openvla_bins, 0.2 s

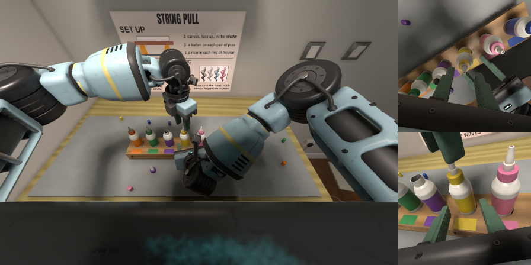R -51 51 541, -25 -36 90, 96 -19 19, 50. L -62 -31 495, 0 63 77, 71 54 -45, 35. Base. Head 0 50. Camera 1409, 0 -64 -77

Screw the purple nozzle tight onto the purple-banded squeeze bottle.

136 138 113 128 128 128 117 120 130 120 128 100 94 81 128 128 128 128 128
